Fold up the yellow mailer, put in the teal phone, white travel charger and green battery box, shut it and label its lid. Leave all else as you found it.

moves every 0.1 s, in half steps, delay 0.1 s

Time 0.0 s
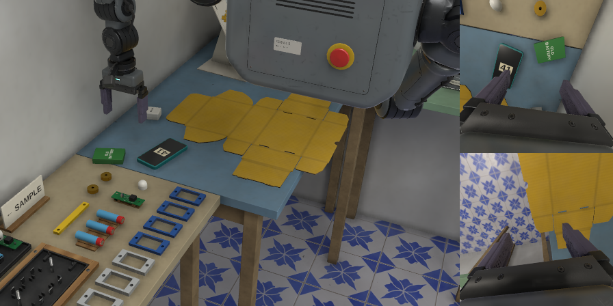C533 R590688638500600500408500539094e600656551 L439700595500600500408500539094e421558579

hold
R500496500 L500496500
R500490500e500490500 L500490500e500490500
R500478500e500476500 L500478500e500480500
R499468502e500466500 L500468500e499468502
R500460500e500462500 L500460500e500460500
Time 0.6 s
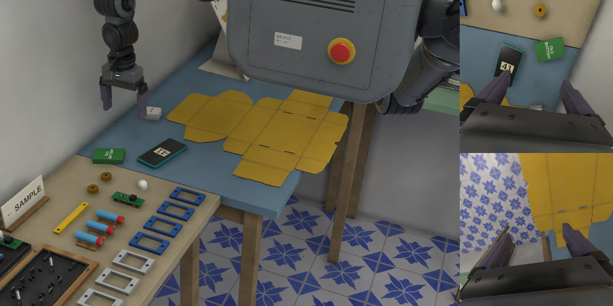C533 R590684638500600500408500539094e600653551 L439696595500600500408500539094e422555579

R500452500e499458502 L500452500e502452499
R500450500e499458502 L500450500e503450497
R500454500e499458502 L499456502e501456498
R500460500e500460500 L500460500e500460500
R500460500e500460500 L500460500e500460500
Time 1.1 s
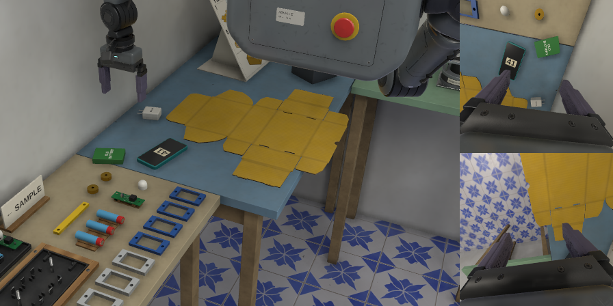C533 R590671638500600500408500539094e600642551 L439683596500600500408500539094e422543579

R500462500e500460500 L500462500e500462500
R500462500e500460500 L500462500e500462500
R500462500e500460500 L500462500e499462502
R500460500e500460500 L500460500e500460500
R500462500e500460500 L500462500e500462500
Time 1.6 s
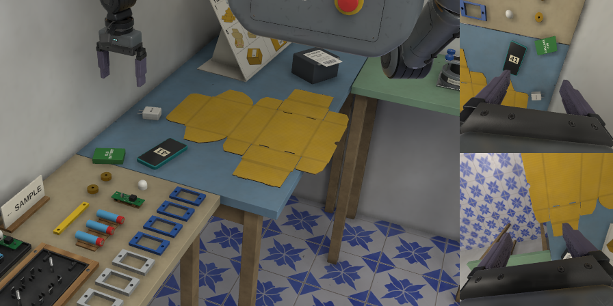C533 R590660638500600500408500539094e600631552 L439672596500600500408500539094e422532579

R500462500e500460500 L500462500e500460500
R500460500e500460500 L500460500e500460500
R500460500e500460500 L500460500e500460500
R500460500e500460500 L500460500e500460500
R500462500e500460500 L500460500e500460500
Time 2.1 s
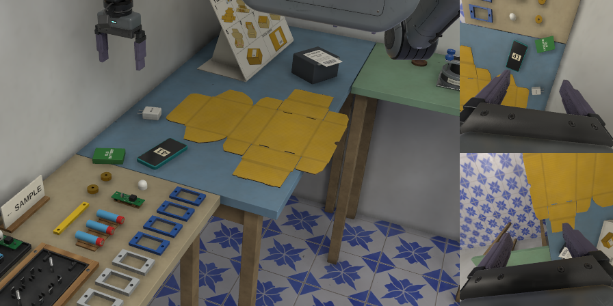C533 R590649638500600500408500539094e600620552 L439661596500600500408500539094e422521579

R500460500e500460500 L500460500e500460500
R500460500e500460500 L500460500e500460500
R500460500e500460500 L500462500e500462500
R500466500e501462498 L500466500e498466501
R500474500e501464496 L500474500e495474503
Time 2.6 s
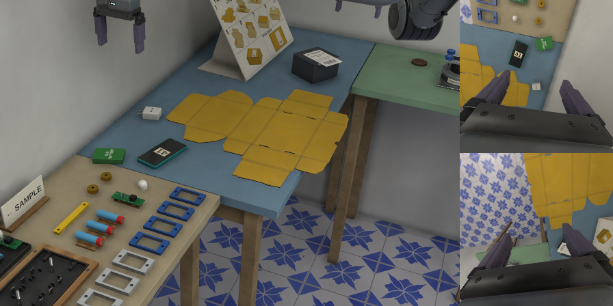C533 R590638638500600500408500539094e600609551 L439650596500600500408500539094e422510579

R500486500e501476498 L500486500e497484503
R500496500 L500496500
hold
hold
hold
hold
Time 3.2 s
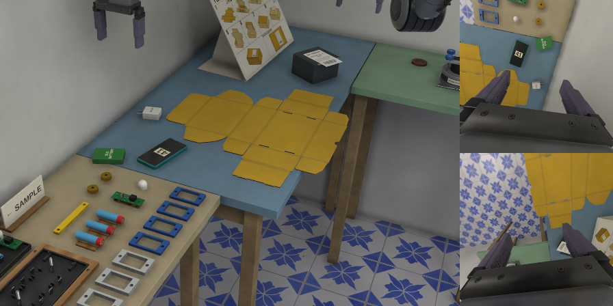C533 R590636638500600500408500539094e600604551 L439648596500600500408500539094e422506579

B500500501
B502499507
B505497516
B508495526
B511493535
B514491543
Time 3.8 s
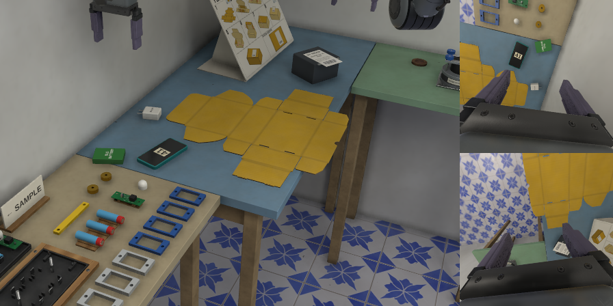C533 R586636641500600500406500535094e600604555 L437648592500600500406500535094e420506575

B517490551
B519490558
B520489564
B522487569
B524486574
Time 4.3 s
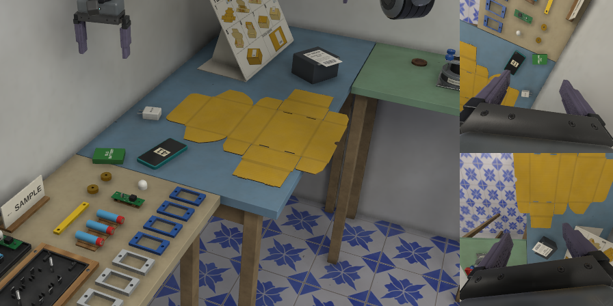C533 R568636654500600500401500515094e599604572 L431648575500600500401500515094e419506555

B525486577
B525487579
B525486580
B526486579
B525486577
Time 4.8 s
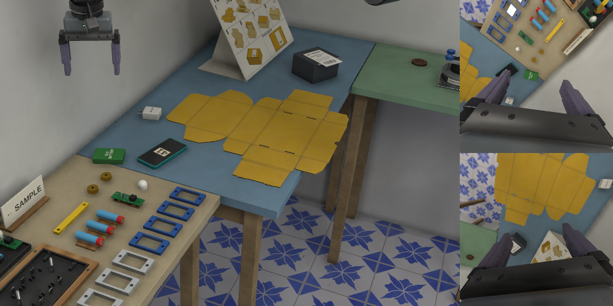C533 R537636664500600500401500486094e591604595 L430648549500600500401500486094e424506526

B524487576
B523487572
B522488567
B520489561
B517490555
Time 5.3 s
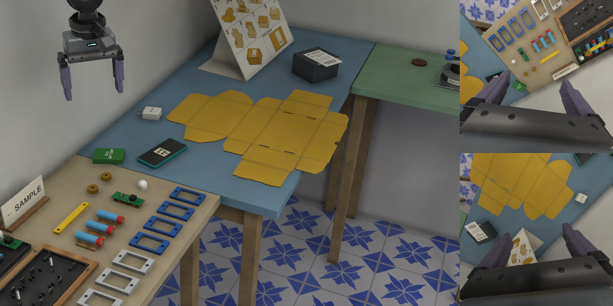C533 R507636666500600500409500459094e577604615 L436648525500600500409500458094e436506502

B515491548
B512493539
B510494530
B507496522
B504498512
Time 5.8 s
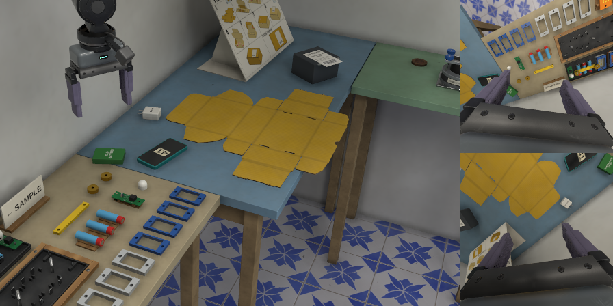C533 R488636663500600500417500444094e567604624 L442648512500600500417500444094e447506489

hold
hold
hold
hold
R526528503500494500460 L530524527500494500460
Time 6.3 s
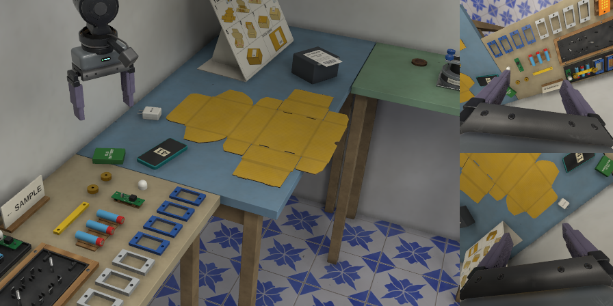C533 R486636662500600500419500442094e565604625 L443648510500600500419500442094e448506487

R554558506500490500460 L560550553500490500460
R571572506500488500460 L576562564500488500460
R562566506500488500500 L570558564500488500460
R561566506500488500500 L568556564500488500460
R564568507500488500460 L572556565500488500460
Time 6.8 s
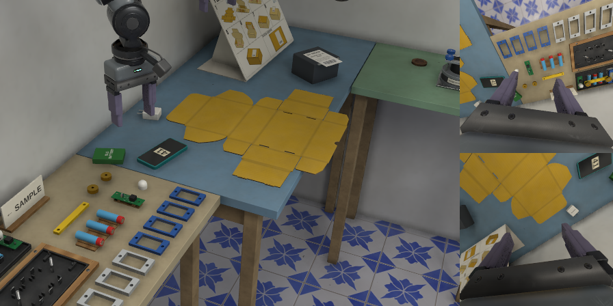C533 R498649663500600500424500435084e577612621 L457660523500600500424500435060e443525485

R565568505500488500460 L572558563500488500460
R562566506500488500460 L570558562500488500469
R562568506500488500460 L568558562500488500500
R562568506500488500500 L570556564500488500500
R564566507500488500500 L570556562500488500500
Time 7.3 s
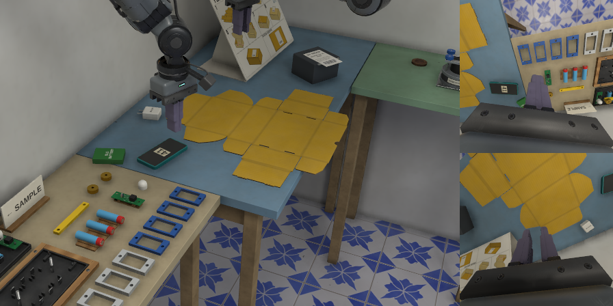C533 R516668665500600500432500427012e592619616 L477676540500600500432500427000e444559487

R564566507500488500500 L568558562500488500500
R563566504500488500500 L569558560500488500500
R563568504501488498500 L570558562500488500500
R562566506500488500500 L570556562500488500500e548588552
R564566509500490500500 L570556562500488500500
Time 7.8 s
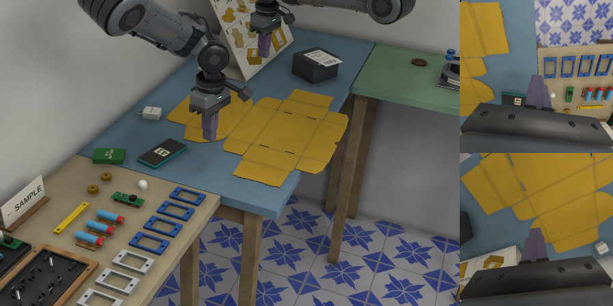C533 R533687666500600500441500419000e605622612 L497692557500600500441500419000e456589498

R562566506500488500500 L568556562500488500500
R562568506500488500500 L571556560500488500500
R563566504500488500500 L570556562502488501500
R562566506502488501500 L568556562502490501500e555548564
R562566506502488501500 L568556562500490500500e556542571
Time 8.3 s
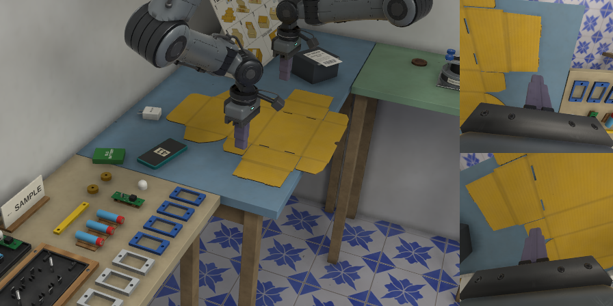C533 R551705668500600500451500413000e615622611 L516708574500600500451500413000e472609513

R561564506500488500500 L566554563500488500500e562538570
R556556507500488500500 L564550556500488500500e560530564
R545550504500490500500 L552544547502488501500e553522556
R525540500500494500500 L530538527e533512538
R506532500 L508530508
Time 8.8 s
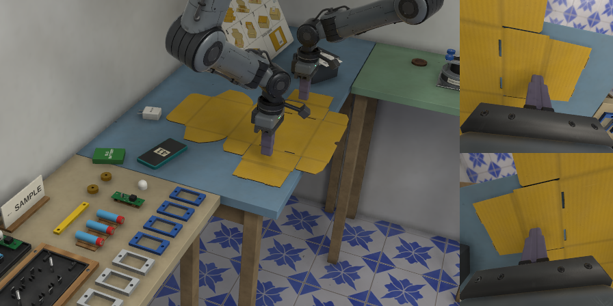C533 R567722669500600500461500408000e621621615 L534722590500600500461500408000e488619531

R498524499 L496524499
R500518500 L498518499
R501510502 L500510500
L500504500
hold
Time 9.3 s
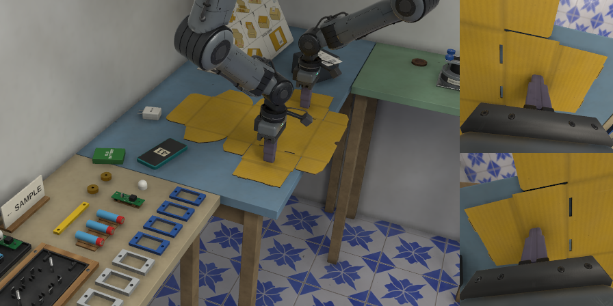C533 R568728669500600500461500408000e620621618 L535728591500600500461500408000e491619534

hold
R500506492500504500500 L486506496500504500500
R501506482500510500500 L472506495500510500500
R500506469500514500500 L455506490500514500500
R498508460500516500500 L446506486500516500500
R495508455498518499500 L442506485499518502500
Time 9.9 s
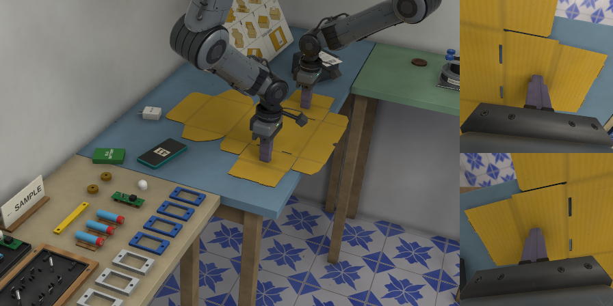C533 R568728667500600501456501410000e621622615 L531728591501600501455501411000e488619534

R495508455498518499500 L442506485498518501500e466486503
R497506458498516499500 L452506487498514501500
R500504463498512499500 L459504489499512502500
R500492475 L476492489
R503480495 L485480488
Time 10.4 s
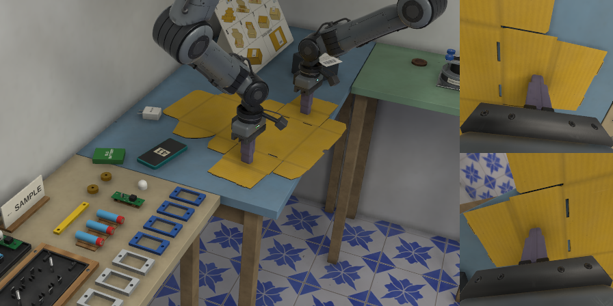C533 R567728659500600501443501418000e622622608 L519728589500600500443500418000e480615533

R523478537500502500500 L478478465
R547488573 L458488433
R558494586 L446494415e450466439
R558494586499498502500 L446494417e450462445
R553494580 L451496427e460464450
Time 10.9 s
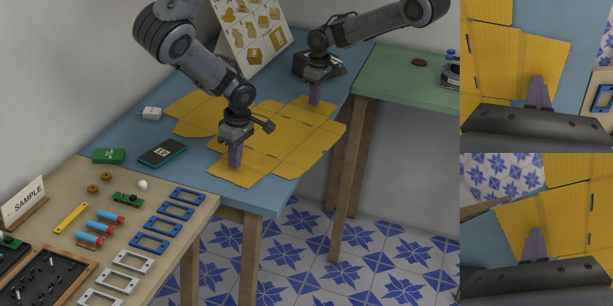C533 R576724670500600500442500418000e624621611 L510724575500600500442500418000e471610522

R545496566 L461496436500498500500
R525498538 L479498463
R507498512 L492500490
hold
hold
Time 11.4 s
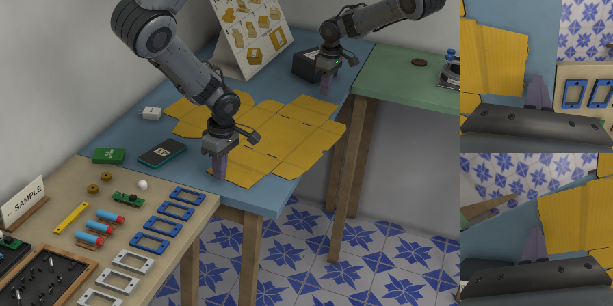C533 R585723684499600500443499418000e624620619 L501723562500600500443500418000e464604513

R497516510501496498500 L510516501500498500500
R496530515501494498500 L518530503500496500500
R498528514 L515530504
R501522504 L504520499
L501510498
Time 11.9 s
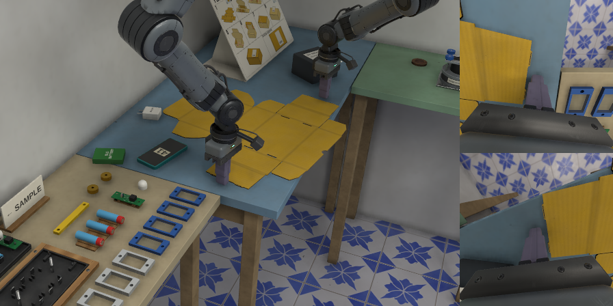C533 R585728686500600500445500417000e621620624 L503728563500600500445500417000e467607515

hold
hold
R494504492 L503502505
R490502485 L508502510
R487502480 L512500518
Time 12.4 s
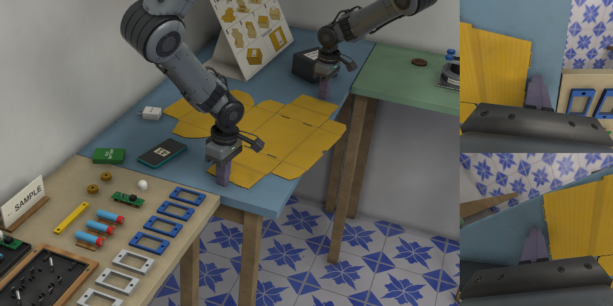C533 R584729686500600500445501417000e621619624 L504729563500600500444499417000e468607515

R490500483 L512500518
R494498490 L508498510
R497494495 L503492505
R496482493 L504480507
R494470490 L506468510e486490496
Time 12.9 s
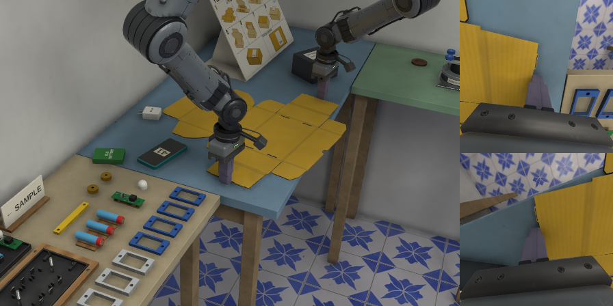C533 R583727683501600501445501417000e622620622 L505727565499600499445499417000e469608516

R490458483 L510454517e485488496
R486448476 L514446524e487490494
R480448466 L522444535e496498501
R480458468 L522452535e501502504
R505498505 L499494498e494494492
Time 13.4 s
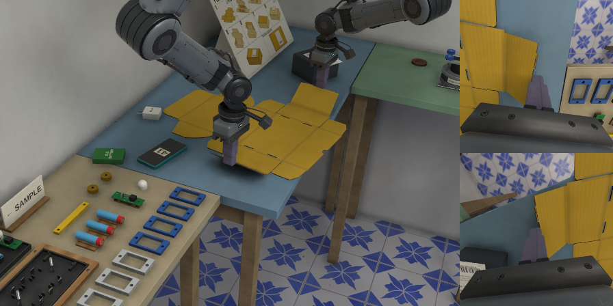C533 R580714679501600501445501416000e625621613 L508715570499600499445499417000e466606515

R529542545 L471540455e488486482
R525570540 L472570457e501500496
R508574515499500502500 L490576485e520520518
R499548496 L505548505
R493512488 L508512515
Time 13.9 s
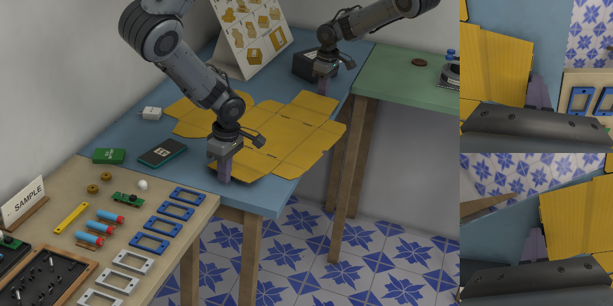C533 R584728684500600500445500416000e622620622 L505728564500600500445500417000e467607515

R488486482 L508486515
R492470483 L510472515
R486462476 L517460523
R480456466 L522452533
R471456453 L531452546
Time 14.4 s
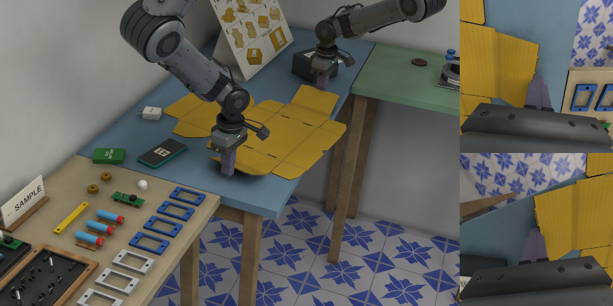C533 R581721680500600501445501417000e624621617 L507721568499600500445499417000e468607516

R465462443 L538458558e514514526
R459474435 L544470568e525522540
R464482443 L536482557e528522536
R494488490 L504488507e501500502
R529494545 L469492452e471476463
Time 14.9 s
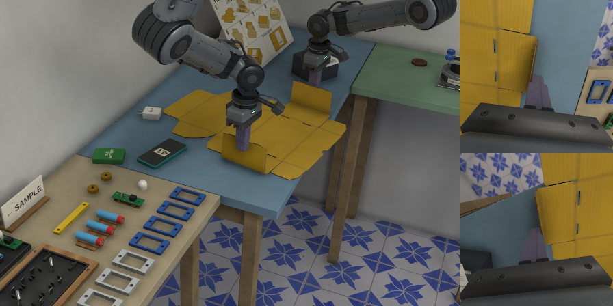C533 R572713667500600500445500416000e626622606 L516713582500600500445500417000e472611522

R544496570 L453494427e458462447
R536496568 L452496438e460462454
R493500566 L439502482e472474482
R442506561 L422508529e480490513
R410512544 L422514566500498500500e493504542
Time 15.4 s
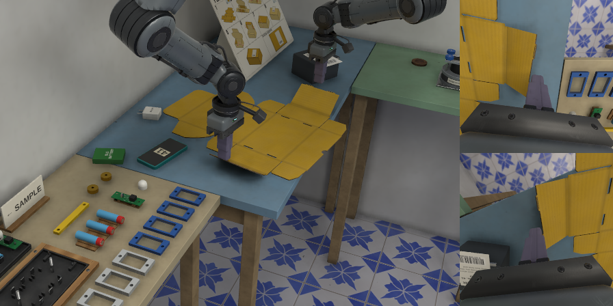C533 R577712685500600500445500416000e623621615 L502712570500600500445500417000e463603513

R404522518 L445522581e506518562
R414534487 L476534583
R426542468 L497542582
R446546453 L521546570
R465542451 L531542554
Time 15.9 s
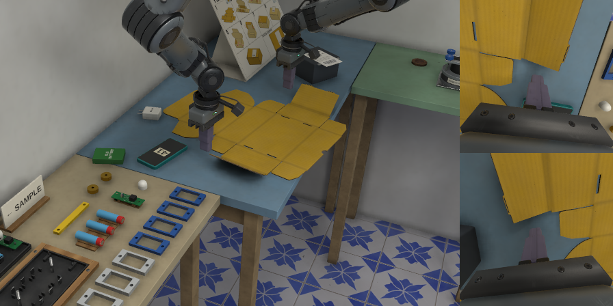C533 R553721684500600500445500416000e606619628 L492721592500600500445500416000e466608529

R484526467 L524526527
hold
hold
R500500500
R500502500
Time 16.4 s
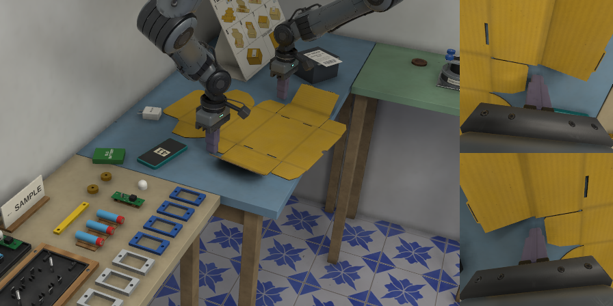C533 R550725679500600500445500416000e603619627 L496725597500600500445500416000e472612537

R500506500 L499506502
R500510500 L499512504
R501514498 L501514504
R497514495 L503514505
R492508490 L508508510
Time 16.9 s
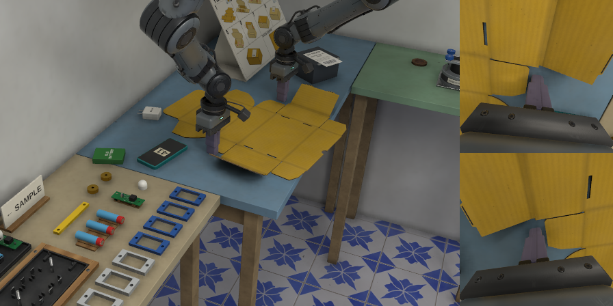C533 R550728679500600500445500417000e601618628 L496728598500600500445500416000e474612538

R490502485 L510502515500502500500
R493498488 L509498513
R497492495 L505492505
R496484493 L504482507
R494476490 L504472509e486492496
